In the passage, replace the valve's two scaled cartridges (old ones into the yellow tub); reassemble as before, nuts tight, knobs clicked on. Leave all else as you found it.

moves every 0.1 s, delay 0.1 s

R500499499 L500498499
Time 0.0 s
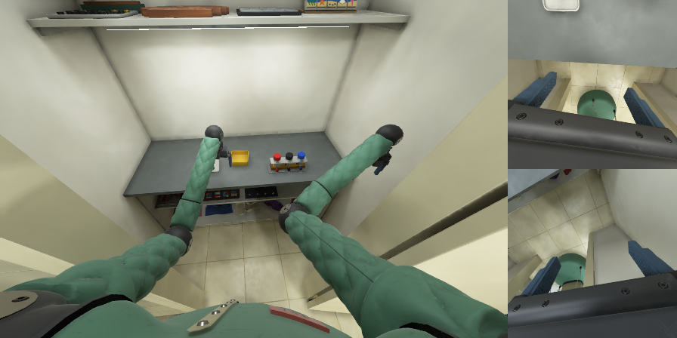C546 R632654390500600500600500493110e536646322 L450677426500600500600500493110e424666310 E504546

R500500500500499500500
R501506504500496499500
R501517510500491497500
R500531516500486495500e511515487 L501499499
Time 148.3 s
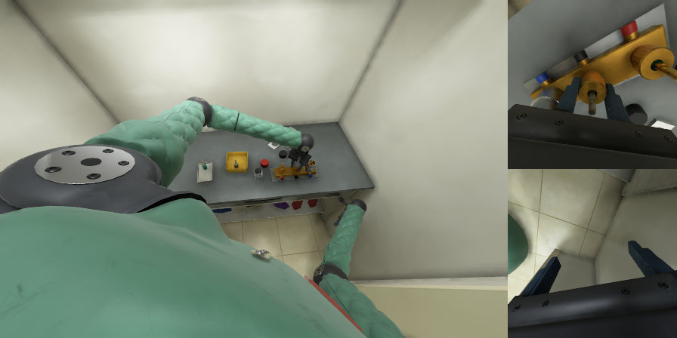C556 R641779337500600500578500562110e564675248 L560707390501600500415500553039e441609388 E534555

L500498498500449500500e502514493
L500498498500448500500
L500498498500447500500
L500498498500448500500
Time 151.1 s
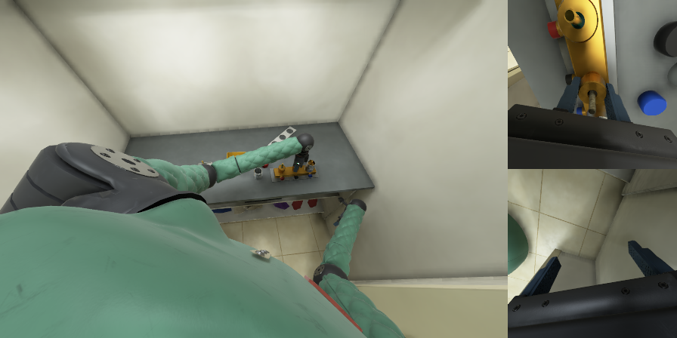C556 R641779338500600500578500562110e564675248 L560706391500600500527500596039e442660346 E534555

L500498498500500500515
hold
hold
hold
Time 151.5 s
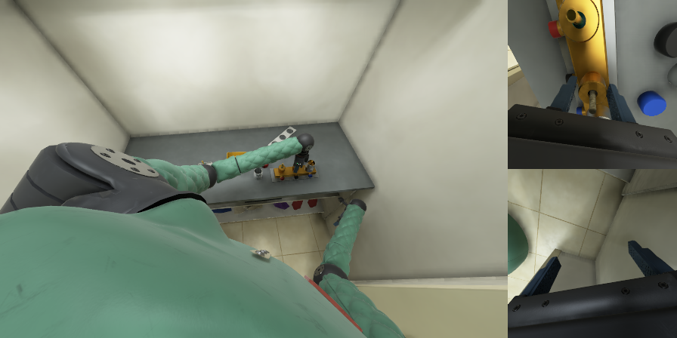C556 R641779338500600500578500562110e564675249 L560706391501600500527500596054e442660346 E534555

L500499499500504500500
L500499500500522500500
L500498500500541500500
L500498499500550500500e496477529
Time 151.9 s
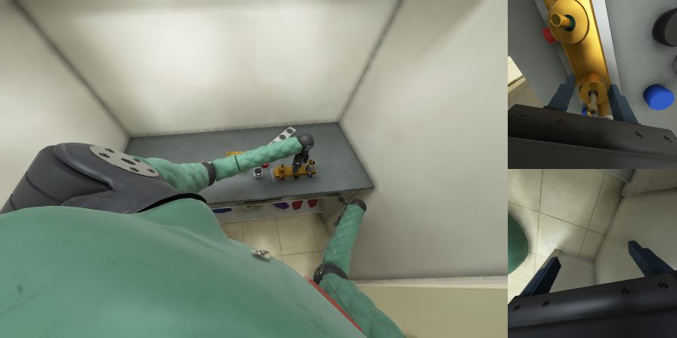C556 R641779338500600500578500562110e564675249 L560706391500600499556500583054e440656351 E534555

L500499499500552500500
L500498499500553500500
L500497498500552500500
L500497498500552500500e501477524
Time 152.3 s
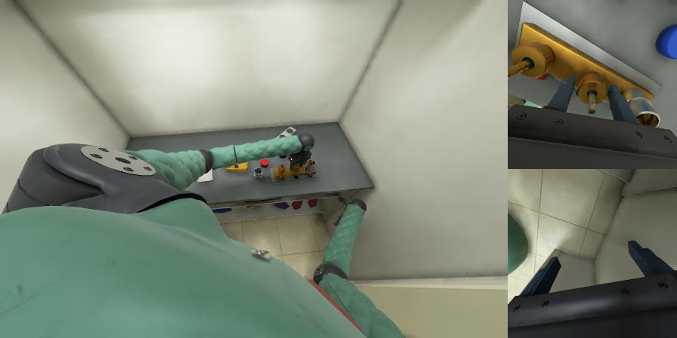C556 R641779338500600500578500562110e564675248 L560706391500600500598500521054e438647361 E534555

L501498499500552500500
L500498500500552500500
L500498498499553500500
L500498499499552500500
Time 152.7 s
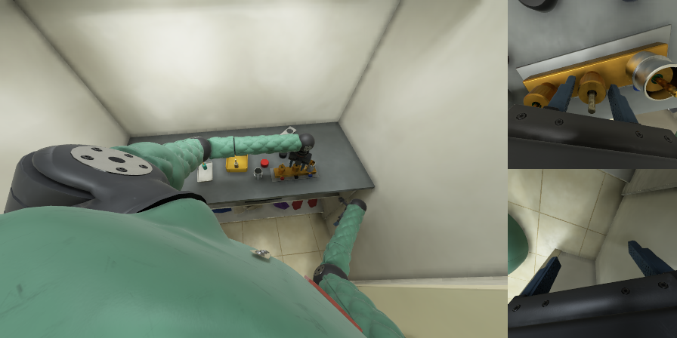C556 R641778338500600500578500562110e564675248 L560706391500600500584500446054e437637370 E534555

L500498499500552500500e506479517
L500498498500552500500
L500498499500553500500
L500499499500552500500
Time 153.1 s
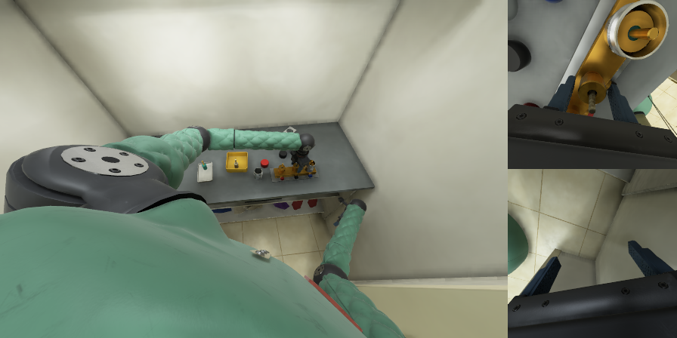C556 R641779338500600500578500562110e564675248 L560706391500600500531500405054e437631375 E534555

L501498499500552500500
L500498498500552500500e508482513
L500498499500552500500
L500498499500552500500
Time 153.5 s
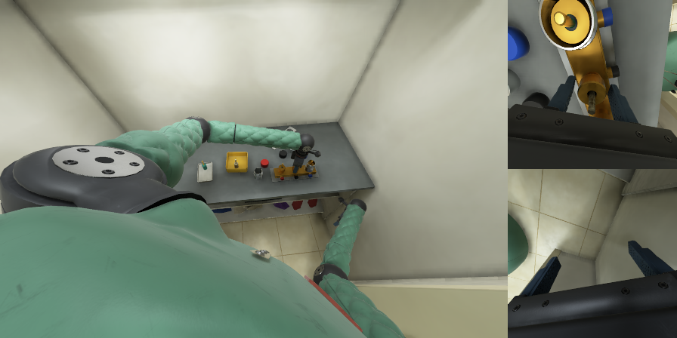C556 R641779338500600500578500562110e564675248 L560706391500600500448500415054e438621381 E534555

L500498499500553500500
L500498498500553500500
L500498499500553500500e510484510
L500498498500553500500
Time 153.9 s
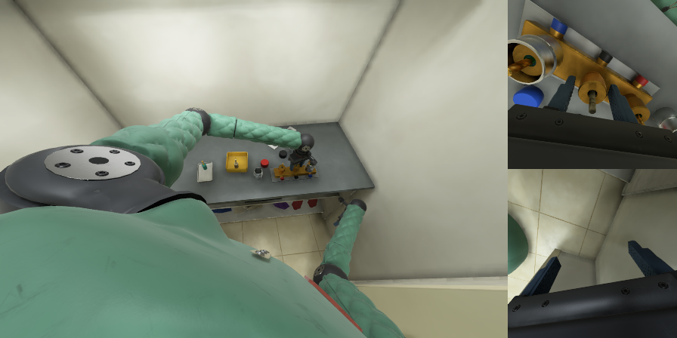C556 R641779338500600500578500562110e564675248 L560706391500600500403500476054e439614386 E534555

L501498499500552500500
L501498498500553500500
L500498498500550500500
L500498499500532500500
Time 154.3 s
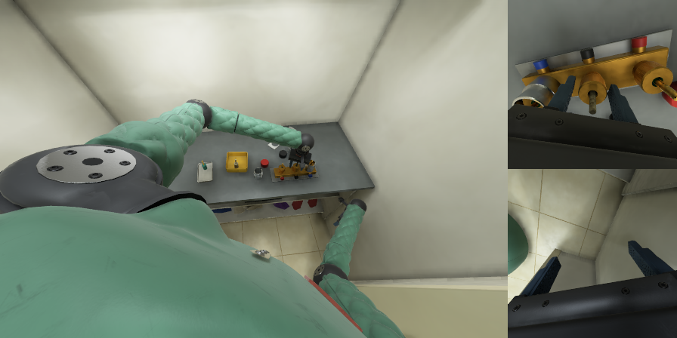C556 R641779338500600500578500562110e564675248 L560706391500600500413500550054e441608389 E534555

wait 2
L500498498500500500500
hold
L500498498501500500460
L500499499501500500460
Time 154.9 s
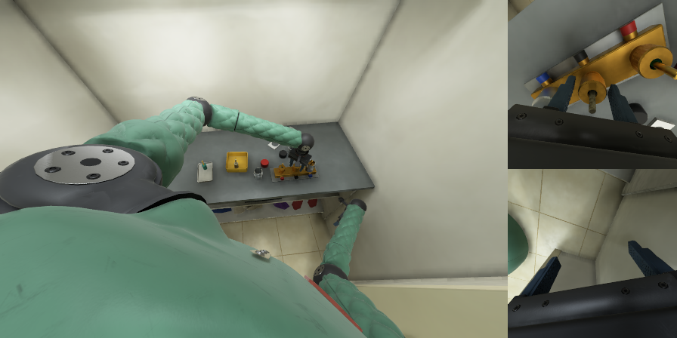C556 R641778338500600500578500562110e564675248 L560706391500600500418500558054e441607389 E534555

L500499499500500500460
L500499499500500500461
L500499499500496500500
L500499499500478500500e504505498
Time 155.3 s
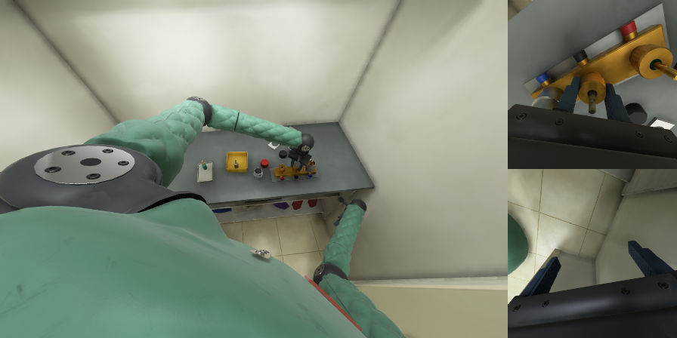C556 R641779338500600500578500562110e564675248 L560706391500600500418500557039e441607389 E534555

L500499499500459500500
L500498499500449500500
L500498499500448500500
L500498499500447500500
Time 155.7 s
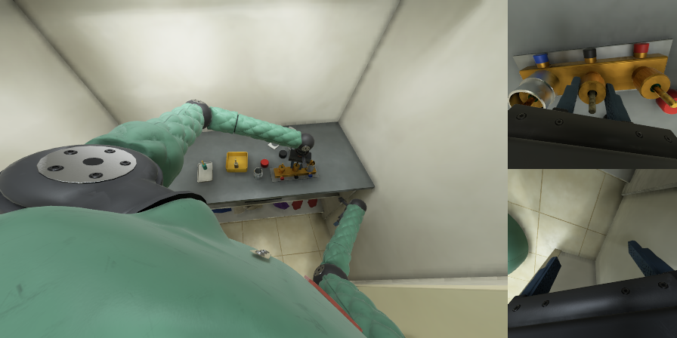C556 R641778338500600500578500562110e564675248 L560706391500600500401500512039e440611387 E534555

L500498499500447500500
L500498499500447500500e502516491
L500498499500447500500
L500498499500447500500
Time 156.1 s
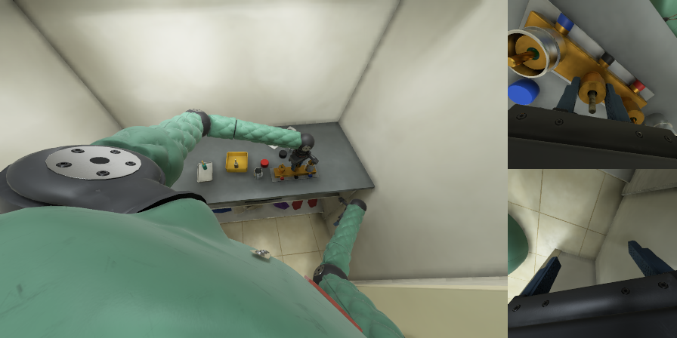C556 R641778338500600500578500562110e564675248 L560706391500600500427500431039e438619382 E534555

L500498499500448500500
L500498498500447500500e503518489
L500498498500448500500
L500498498500448500500
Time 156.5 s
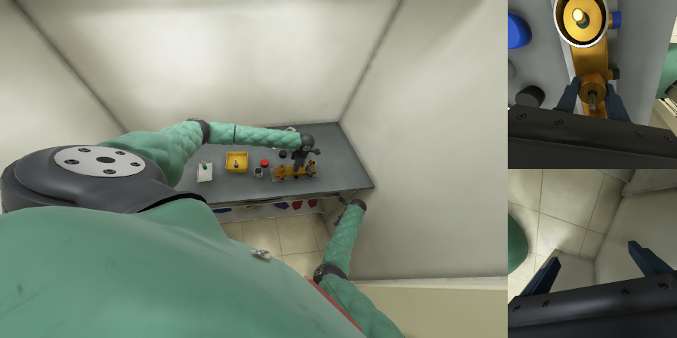C556 R641778338500600500578500562110e564675248 L560706391499600500487500401039e437625379 E534555

L500498498500447500500
L500498498500447500500e505519486
L500499498500448500500
L500499498500449500500
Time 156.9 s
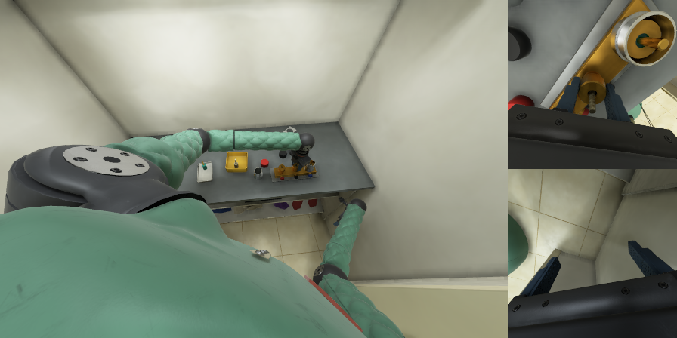C556 R641778337500600500578500562110e564675248 L560706391500600500568500427039e436635371 E534555

L500499498500448500500
L500499498500447500500e507520482
L500499498500448500500
L500499498500447500500
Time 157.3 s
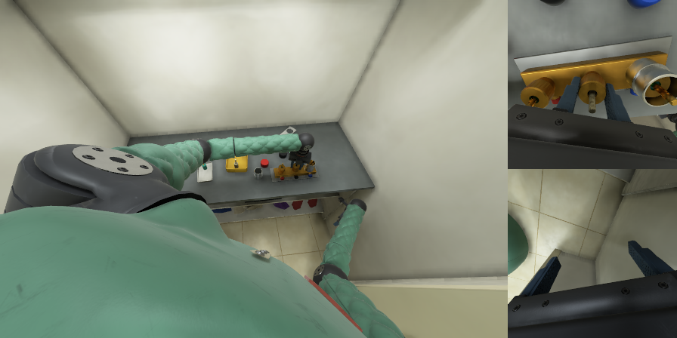C556 R641779338500600500578500562110e564675248 L560706391500600499600500494039e437644364 E534555

L500498498500447500500
L500498498500447500500e511522479
L501498498500447500500
L501498498500447500500
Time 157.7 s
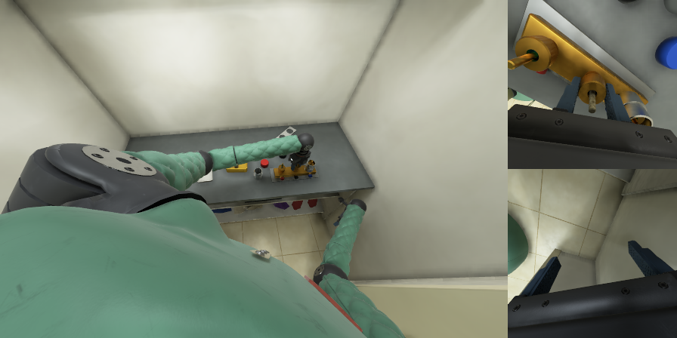C556 R641779338500600500578500562110e564676248 L560706391500600500575500566039e439653354 E534555

L501499498500451500500e515520476
L501499498500470500500
L500499498500489500500
L500499498500498500500
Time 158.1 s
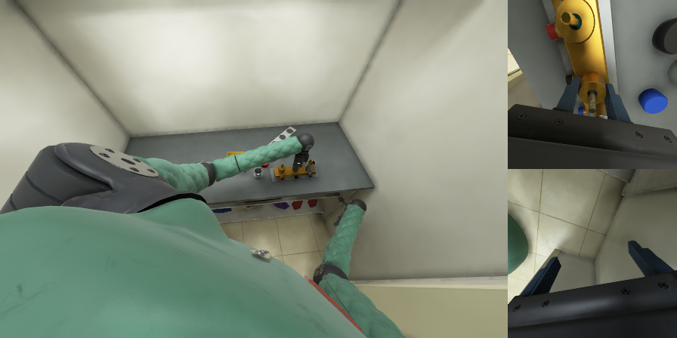C556 R641778338500600500578500562110e564675249 L560706391500600500529500596039e441659347 E534555

hold
L500499498500501500515
hold
hold
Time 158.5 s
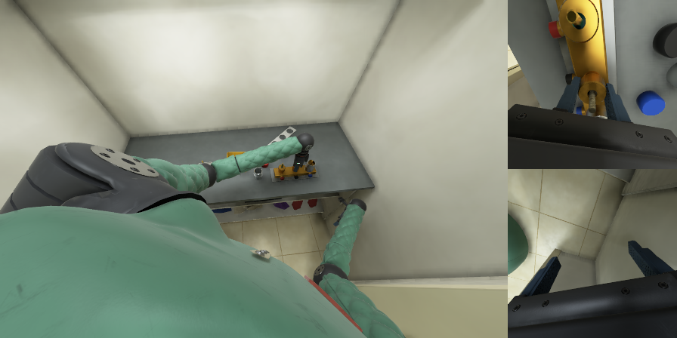C556 R641779338500600500578500562110e564675249 L560706391500600500527500596053e441659347 E534555

hold
L501498499500504500500
L501498499500521500500
L501498499500541500500e498481524
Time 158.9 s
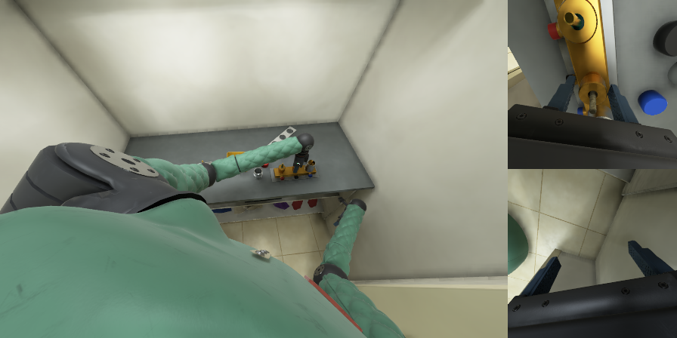C556 R641779338500600500578500562110e564675249 L560706391500600500532500595054e442659347 E534555

L501498499500552500500
L500498499500553500500
L499498498500553500500e498476526
L500498498500552500500
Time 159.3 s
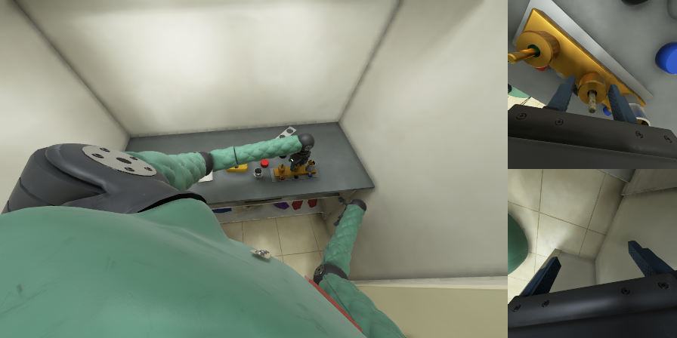C556 R641779338500600500578500562110e564675248 L560706391500600500592500540054e438648359 E534555

L500498499500553500500
L500498499499553500500
L500498499499553500500e503478521
L500498498500552500500
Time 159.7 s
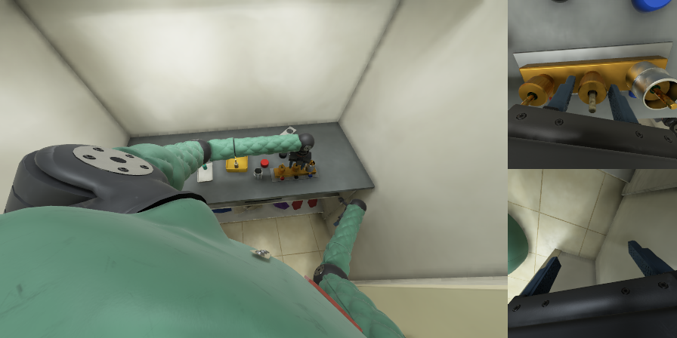C556 R641779338500600500578500562110e564675248 L560706391500600499593500463054e437639368 E534555

L500498499500552500500
L500498499500553500500
L501498499500552500500
L500498499500553500500e507480515
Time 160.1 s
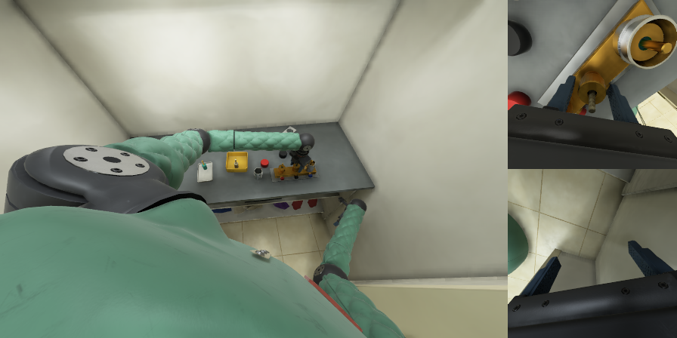C556 R641778338500600500578500562110e564675248 L560706391500600500550500413054e436632373 E534555

L500498499500553500500
L500498499500552500500
L500498498500553500500
L500498499500552500500
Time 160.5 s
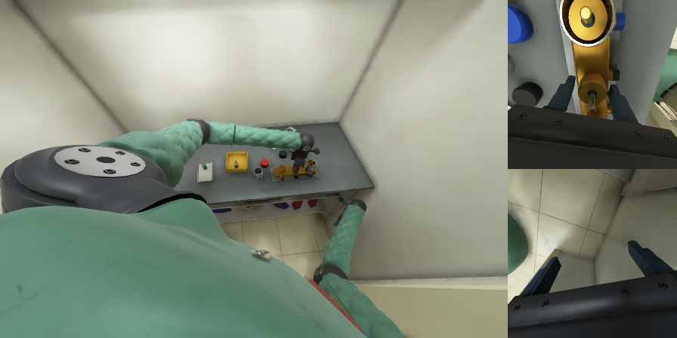C556 R641779338500600500578500562110e564675248 L560706391500600500465500406054e437623380 E534555

L500498499500552500500e509482512
L500498499500553500500
L500498498500553500500
L501498498500553500500
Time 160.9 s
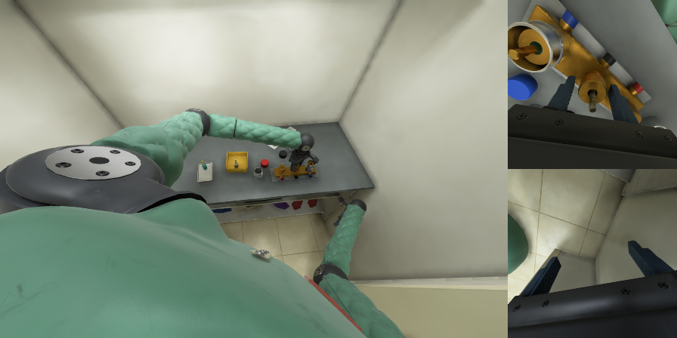C556 R641779338500600500578500562110e564675248 L560706391500600500414500449054e438617384 E534555

L501498498500553500500
L500498499500553500500
L500498499500552500500e511486508
L501498499500549500500
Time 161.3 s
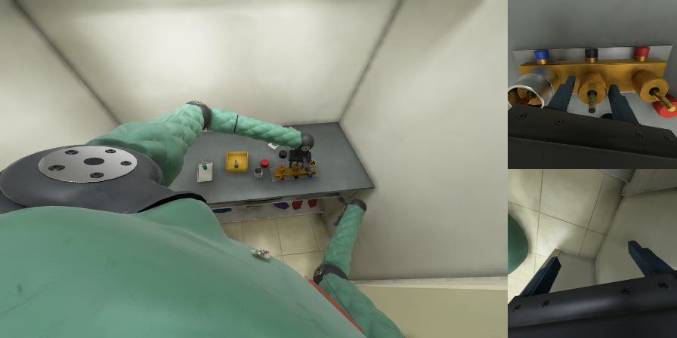C556 R641779338500600500578500562110e564675248 L560706391500600500406500533054e441609388 E534555

L500498498500531500500
L500498498
hold
hold
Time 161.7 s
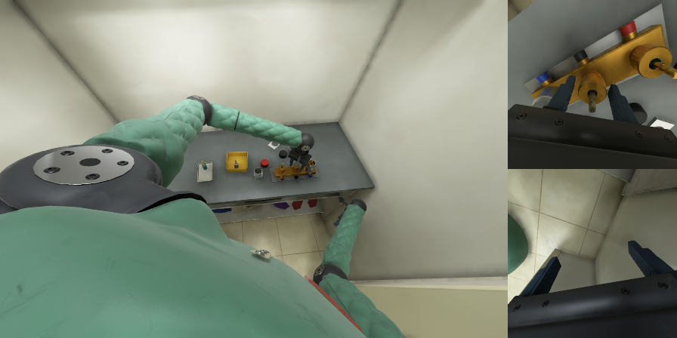C556 R641779338500600500578500562110e564675248 L560706391500600500418501558054e441606389 E534555

L500499499501500500460
L500499499501500500460
L500498498500500500460
L500498498500500500461
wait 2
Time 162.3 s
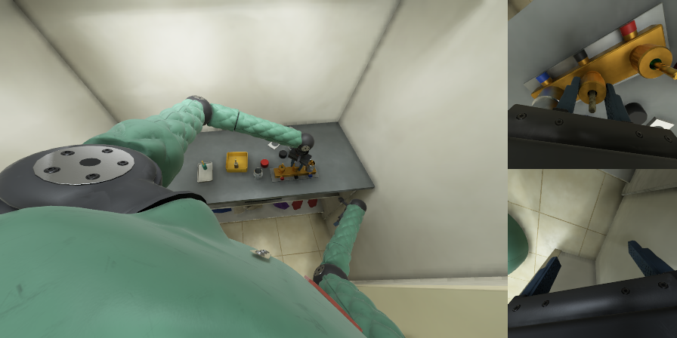C556 R641779337500600500578500562110e564675248 L560706391500600500418500558039e441606389 E534555

L500498498500488500500
L500498498500468500500
L500498498500453500500e502513494
L500498498500447500500
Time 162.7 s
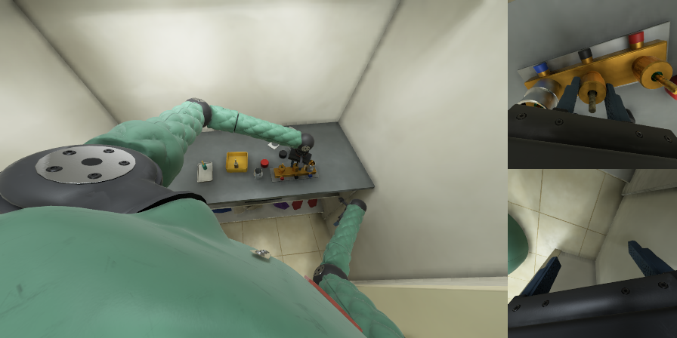C556 R641779337500600500578500562110e564675248 L560706390500600501402500521039e440609388 E534555

L500497498500448500500
L500497498500446500500
L500497498500446500500
L500497498500447500500
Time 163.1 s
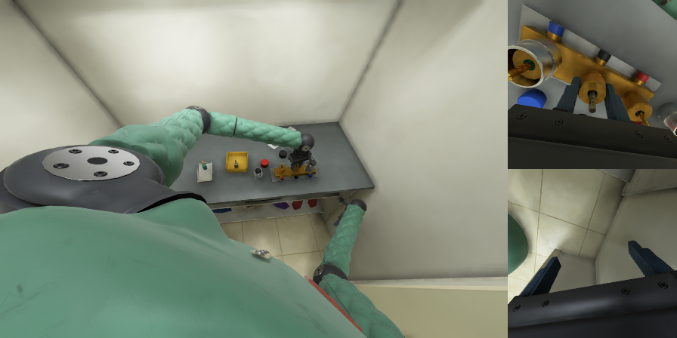C556 R641778337500600500578500562110e564676248 L560706390500600501416500446039e438616384 E534555

L500497498500447500500e503516491
L500497498500448500500
L500496498500448500500
L500496498500447500500
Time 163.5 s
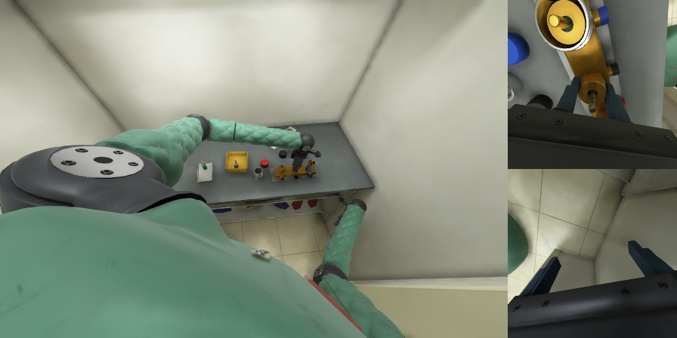C556 R641778337500600500578500562110e564676248 L560706390499600500477500403039e437623380 E534555

L500496498500447500500
L500496498500447500500e504518488
L500496498500448500500e505517488
L500496498500447500500e505519486
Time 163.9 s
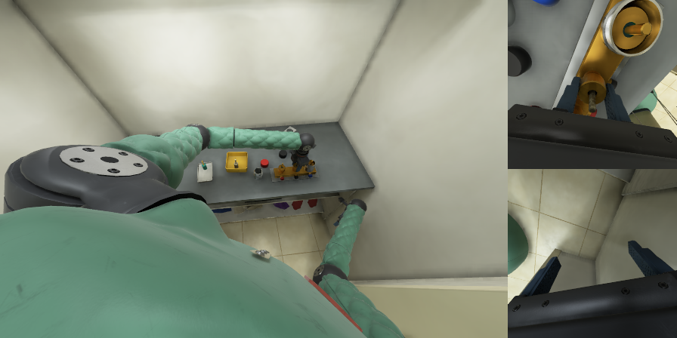C556 R641778337500600500578500562110e564676248 L560706390499600500552500415039e436631374 E534555

L500495498500447500500e505520485
L500495498500446500500e506520484
L500495498500447500500
L500495498500447500500
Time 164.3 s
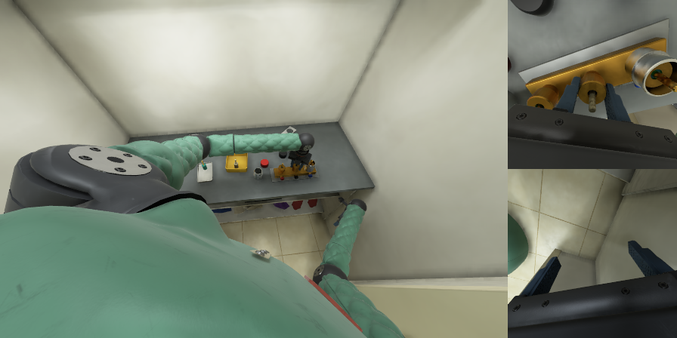C556 R641779337500600500578500562110e564676248 L560706390500600499594500466039e436637369 E534555

L500495498500447500500
L500495498500447500500e510521481
L501494498500448500500e511520481
L501494498500446500500e513521479
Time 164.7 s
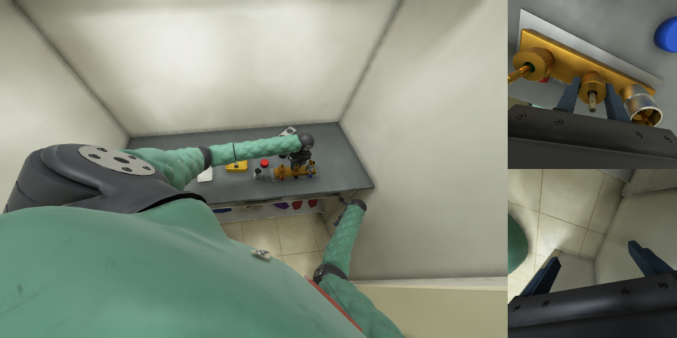C556 R641779337500600500578500562110e564676248 L560706390500600499587500550039e437649358 E534555

L500494498500446500500
L500494498500447500500
L500497499500458501500
L501499500500480501500
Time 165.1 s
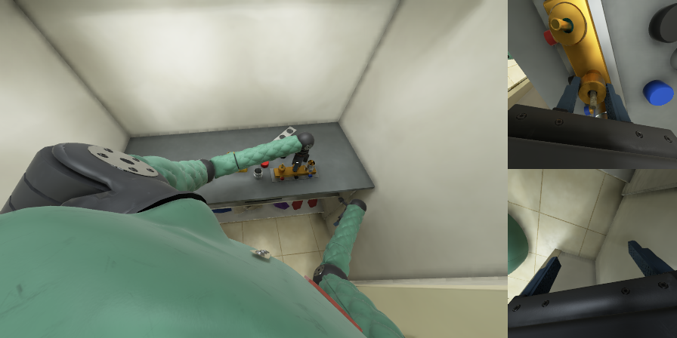C556 R641778338500600500578500562110e564676249 L560705391500600499532501595039e441658348 E534555

hold
hold
L500498499
L500489498501504500500e502494508
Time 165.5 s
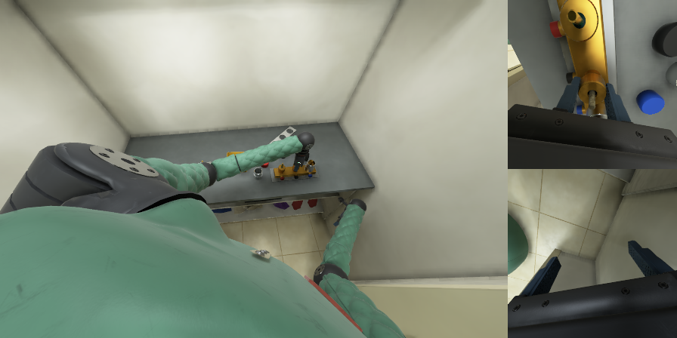C556 R641779338500600500578500562110e564675248 L560705391500600499527501596039e442659347 E534555

L500473498501512500500
L500460499500517500500
L500456499500518500500
L508461504500518500500
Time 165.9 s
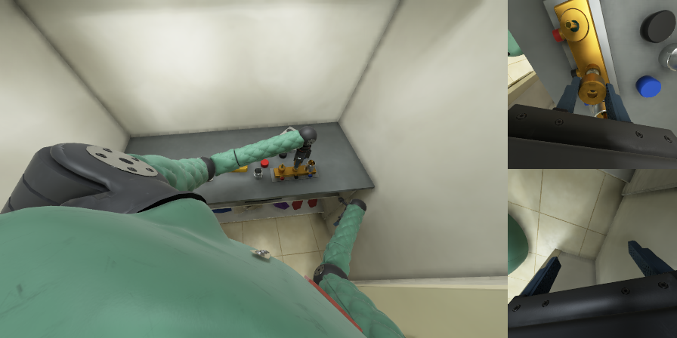C556 R641779338500600500578500562110e564675249 L560691391500600500547500588039e440653354 E534555

L521476512499519500500e524481523
L532493520499519500500
L539507524500518500500
L540516524501518500500
